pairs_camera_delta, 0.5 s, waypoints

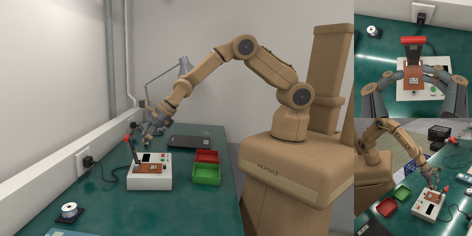R -114 75 736, -60 77 20, -5 -29 96, 29, tips 0 -22 108, 10 21 109, -10 21 109. Camera 422, 3 -97 -25

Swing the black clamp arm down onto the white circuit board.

position x=-30 y=-35 z=-9 rotation rx=-2.3 ry=-1.3 rz=+6.6 grip=+1 thumb thumb_x=+0 thumb_y=+0 thumb_z=+0 index index_x=+0 index_y=+0 index_z=+0 middle middle_x=+0 middle_y=+0 middle_z=+0
